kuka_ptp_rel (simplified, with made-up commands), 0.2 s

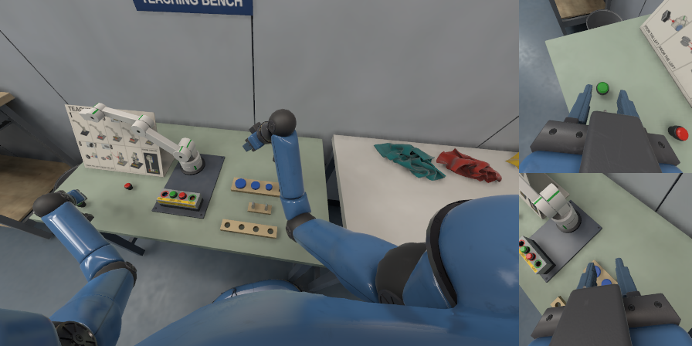R joints -9 28 117 15 -109 -16, 607 -77 1018, 52 33 -78, 56 -83 2, 36. L joints 41 28 78 1 -62 -3, 594 654 847, 54 45 -71, 62 -78 -2, 47. Torso joints 589. Base. Camera 103 -14 1507, 59 -11 -80, -19 -98 0

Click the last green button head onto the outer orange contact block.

R: PTP_REL {A1 -0.01, A2 -0.01, A3 0.06, A4 0.00, A5 -0.03, A6 0.01}
L: PTP_REL {A1 0.14, A2 -0.08, A3 -0.37, A4 -0.76, A5 0.75, A6 2.16}
